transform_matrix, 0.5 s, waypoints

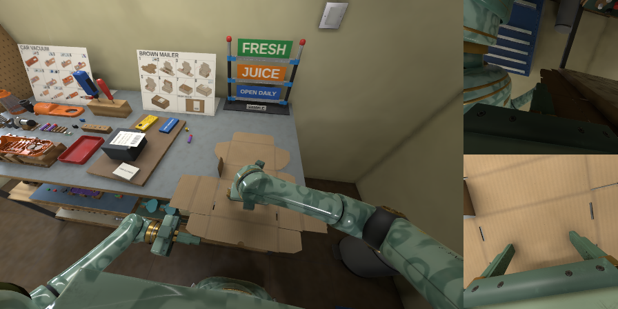R 404 -12 797, 26 0 -97, -1 -100 0, 110. L 257 138 765, -2 -100 -8, 100 -2 0, 0. Base. Head 8 50. Camera 154 11 1336, 64 9 -77, 14 -99 0
right matrix: 0.966 -0.007 0.258 0.404 -0.006 -1.000 -0.002 -0.012 0.258 0.000 -0.966 0.797; gripper: 0.110
left matrix: 0.001 1.000 -0.019 0.257 0.083 -0.019 -0.996 0.138 -0.997 -0.001 -0.083 0.765; gripper: 0.000
base: 0.000 0.000 0.000
head: 0.140 0.874

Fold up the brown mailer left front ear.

right matrix: 0.967 -0.007 0.253 0.404 -0.006 -1.000 -0.004 -0.013 0.253 0.002 -0.967 0.790
left matrix: -0.009 0.999 0.051 0.279 0.102 0.051 -0.993 0.111 -0.995 -0.004 -0.102 0.780; gripper: 0.001
